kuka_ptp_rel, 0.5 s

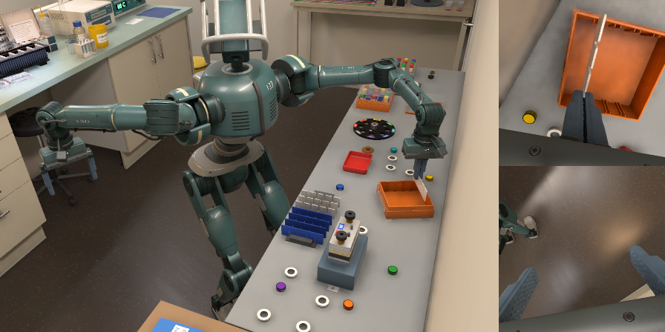R joints 121 27 69 110 62 86 40, 57 -589 192, 0 0 -100, 0 -100 0, 110. L joints 101 44 -101 75 99 -89 -7, 552 300 95, -1 0 -100, -60 -80 1, 1. Torso joints 344. Base. Camera 1226 -757 915, -70 46 -55, 57 82 -5

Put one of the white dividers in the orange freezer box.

L: PTP_REL {A1 -0.73, A2 -0.55, A3 -0.26, A4 -0.57, A5 -0.25, A6 0.11, A7 0.44}
L: GRIP(0.0)
